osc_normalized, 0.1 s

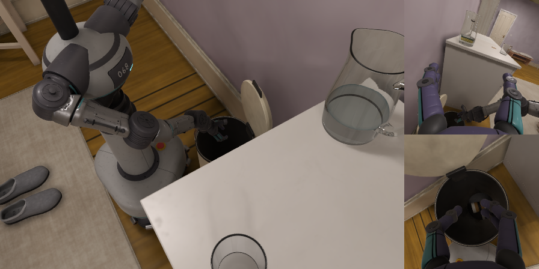R 366 106 504, 40 39 -83, 45 -87 -19, 25, tips 0 -19 96, 8 17 97, -8 17 97. L 282 228 987, 83 -56 -7, -53 -81 23, 83, tips 0 50 96, 8 -49 97, -8 -49 97. Camera 624 -541 1526, -27 50 -83, 93 36 -8

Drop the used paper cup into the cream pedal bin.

[0.000, -0.002, 0.098, 0.000, 0.000, 0.000, 0.22, 0.000, 0.000, 0.000, 0.000, 0.000, 0.000, 0.000, 0.000, 0.000, 0.000, 0.000, 0.000, 0.000, 0.000, 0.000, -1.00, 0.000, 0.000, 0.000, 0.000, 0.000, 0.000, 0.000, 0.000, 0.000]
